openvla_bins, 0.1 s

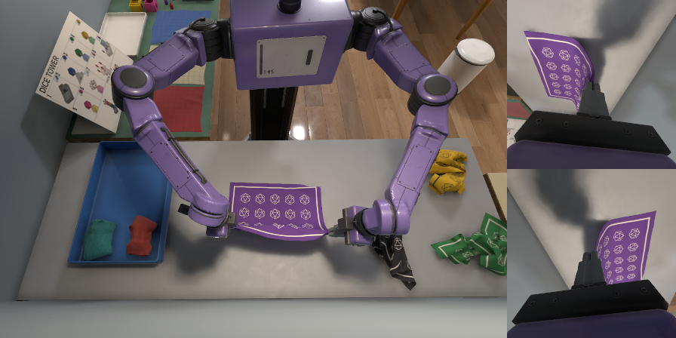R -82 173 796, 10 42 90, 4 -91 41, 2. L 238 185 785, -34 37 87, -6 91 -41, 2. Base. Camera 1757, -1 -42 -91

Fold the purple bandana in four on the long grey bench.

128 128 128 128 128 128 0 128 128 128 128 128 128 3 128 128 128
